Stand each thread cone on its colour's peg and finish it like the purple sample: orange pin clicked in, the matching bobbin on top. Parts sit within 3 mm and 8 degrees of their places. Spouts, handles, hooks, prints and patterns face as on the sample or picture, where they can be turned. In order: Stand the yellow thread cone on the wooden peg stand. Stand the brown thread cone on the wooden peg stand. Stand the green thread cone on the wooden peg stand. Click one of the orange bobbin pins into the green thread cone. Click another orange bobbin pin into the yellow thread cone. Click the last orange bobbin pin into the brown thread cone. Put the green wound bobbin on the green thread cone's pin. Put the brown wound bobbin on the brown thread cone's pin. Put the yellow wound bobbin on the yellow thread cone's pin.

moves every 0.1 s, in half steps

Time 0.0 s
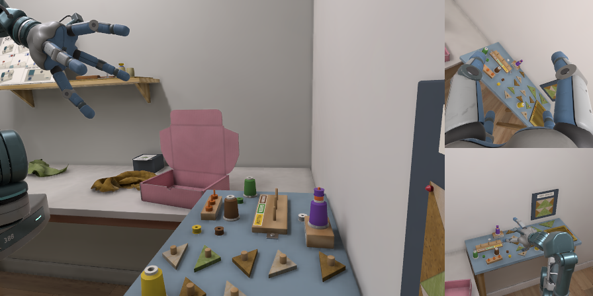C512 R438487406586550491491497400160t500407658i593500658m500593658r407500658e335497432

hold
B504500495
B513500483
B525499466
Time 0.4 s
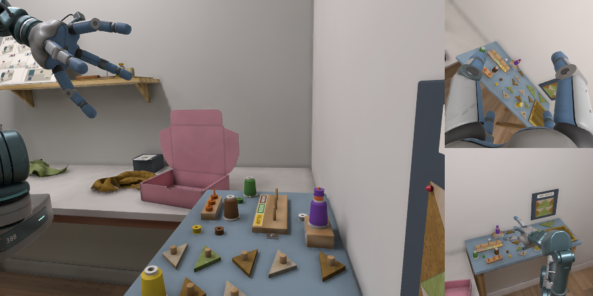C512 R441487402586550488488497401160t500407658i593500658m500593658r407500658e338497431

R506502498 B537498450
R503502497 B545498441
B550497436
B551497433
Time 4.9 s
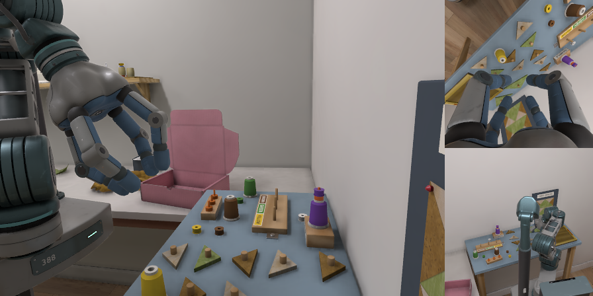C512 R470525345550586494586449490046t500467658i533500658m500533658r467500658e394474400

R500532497480472514500
R502532496480472514500
R502532496481474515500e518496519
R501532499481476515500e518496519
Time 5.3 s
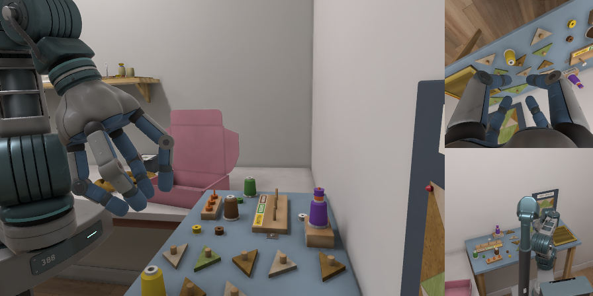C512 R470533344541591491590461518046t500467658i533500658m500533658r467500658e397473402

R499528499483478514500
R497522497486482511500
R500518497490486507500
R501514499491490505500
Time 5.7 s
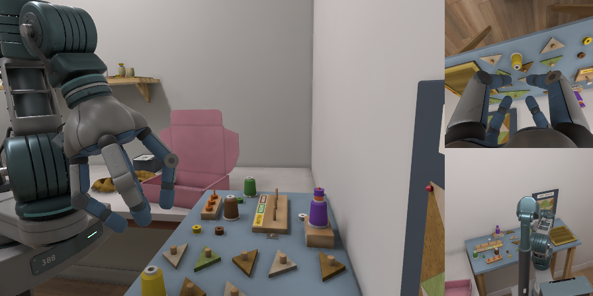C512 R469539344536593487589470534046t500467658i533500658m500533658r467500658e397473404

R500510500494492506500
R500506500496494504500
R500504500
hold
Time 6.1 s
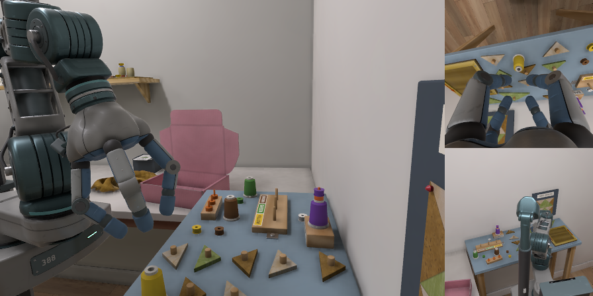C512 R469541344534593486588474539046t500467658i533500658m500533658r467500658e397472404

hold
hold
hold
R500514500
R501530499e510496504
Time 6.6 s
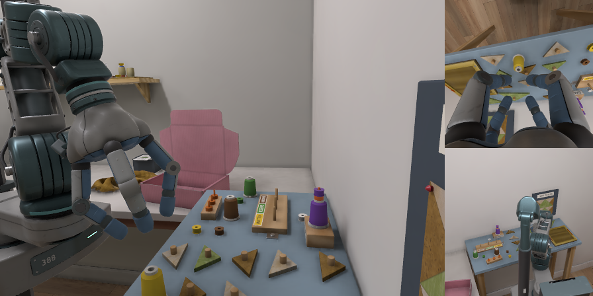C512 R469542344534593486588474539046t500467658i533500658m500533658r467500658e397472404

R501534499e546488528
R500528500e572482547
R500526503e571480540
R499526499e550482521
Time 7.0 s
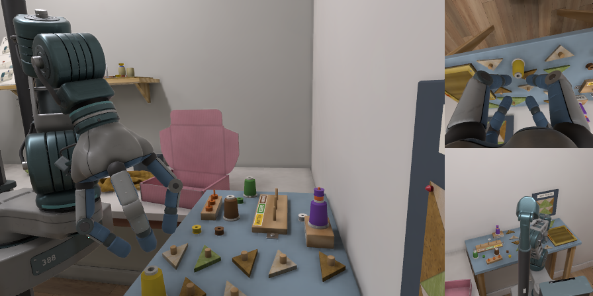C512 R470548344534593486588474539046t500467658i533500658m500533658r467500658e409469410

R497522497e532488511
R499516499e520490506
R500510500e511494503
R500506500e507496502
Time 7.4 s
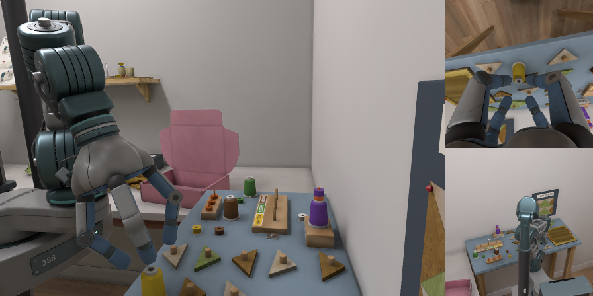C512 R469552343534593486588474539046t500467658i533500658m500533658r467500658e415467411

Re503498503
hold
hold
hold
hold
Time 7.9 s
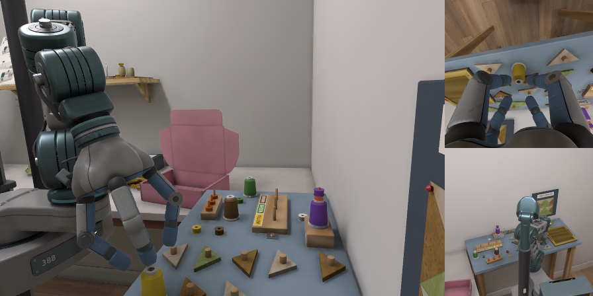C512 R469552344534593485588474539046t500467658i533500658m500533658r467500658e415467411

R503516497
R507532496499500499500e519486482
R507542496e530482479
R504544499t500506500i494500500m500494500r506500500e529484478
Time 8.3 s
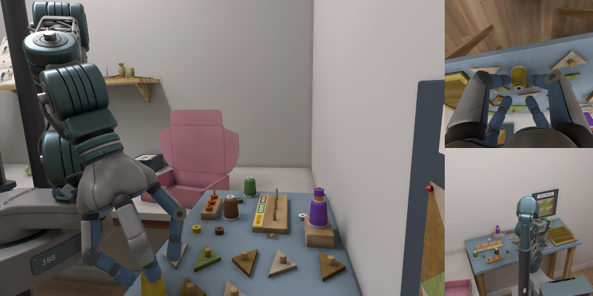C512 R471559343534593485588474539046t500468658i533500658m500533658r467500658e419464408

R500538500e520492481
R500526500t500506500i494500500m500494500r506500500e513496488
R500514500t500506500i494500500m500494500r506500500e507498493
R500506500t500506500i494500500m500494500r506500500e504498496
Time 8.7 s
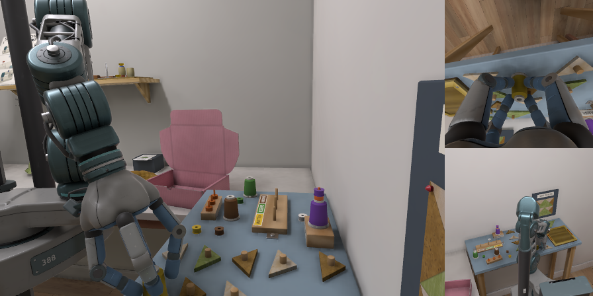C512 R471564343534593485588474539032t500475658i526500658m500526658r475500658e422463405

R499504499t500503500i494500500m500494500r506500500e503498497
Rt500500499i499500499m500499499r506500499
Rt500504498i494500497m500493497r505500498
Rt500508497i489500495m500488495r509500496
R500498500t500510496i485500493m500484493r512500493
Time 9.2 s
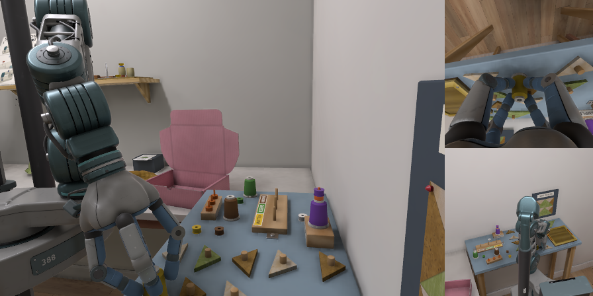C512 R471564343534593485588474539029t500477657i525500658m500525658r477500658e422463405

R501482501r512500494
R507464507t500508497i487500495m500488495r510500496
R523450525500498500500t500506498i489500496m500490496r507500497e495500541
R543448545
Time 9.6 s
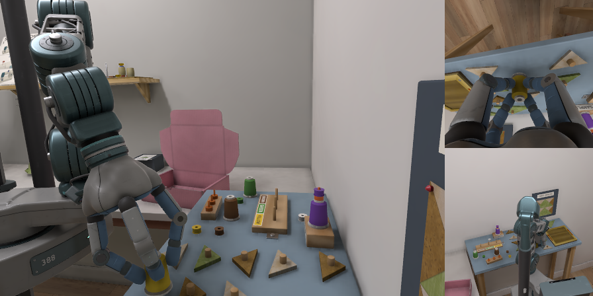C512 R473558345534593485588474539029t500477658i525500658m500525658r478500657e421463410

R559456565500496500500
R569466570500494500500t500507497r508500496
R573476574500494500500t500508497i487500495m501488495r510500496
R573484577500494500500t500509496i486500494m501487494r511500495
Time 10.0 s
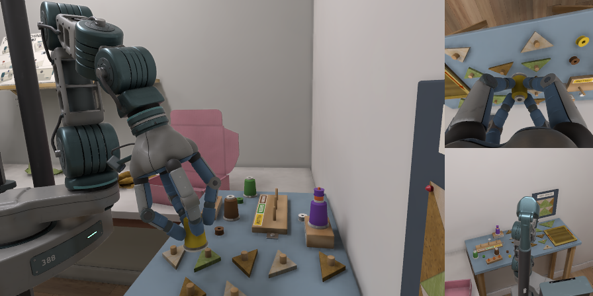C512 R487550359534593486587474542029t500477658i524500658m500525658r478500657e418463416

R573488577501494499500i485500493m501486494
R575490575501494499500m501486494
R575494578500492500500m501486494
R575496578500492500500m501486494
